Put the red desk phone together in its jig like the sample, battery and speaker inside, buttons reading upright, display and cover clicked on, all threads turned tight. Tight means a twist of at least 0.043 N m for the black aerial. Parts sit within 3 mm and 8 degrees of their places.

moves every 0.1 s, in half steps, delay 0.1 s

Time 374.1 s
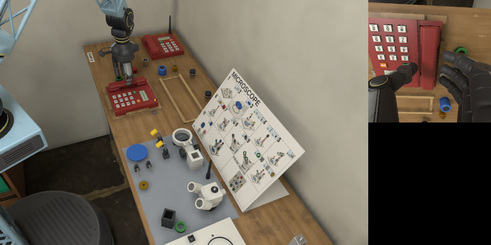C547 R449715517500600500464500593046t500464676i530533678m500533678r470533678e425551454

R533448451502522501500t500509500i500495500
R553464426502536501500t500505500i500495500m500494500r500495500
R566478411502542501500t500505500i500495500m500495500r500495500
R567482407502544501500t500504500i500495500r500495500
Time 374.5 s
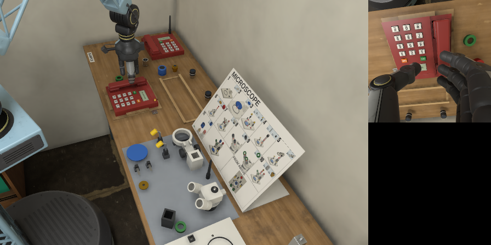C547 R459707503500600501486498599032t500471676i530527678m500526678r470527678e424544443

R567484407502546501500t500504499i500498499m500498499r500499499
R566484405502546501500t500514496i500493498m500492498r500494498
R567484407502546501500t500501500i500499500m500499500r500499500
R567484407500546500500t500508497i500495499m500495499r500495499
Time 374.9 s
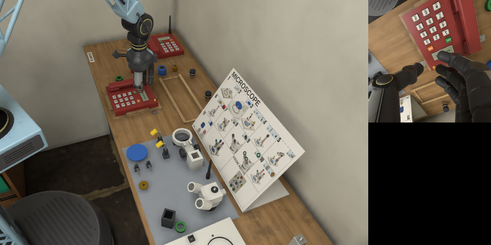C547 R473703483500600504519496598018t500479674i530522677m500520677r470523677e425540431

R567484409500544500500t500495502i500502501m500503501r500501501
R565484407501544498500r500501501
R565484407502546499500
R567484407502546499500
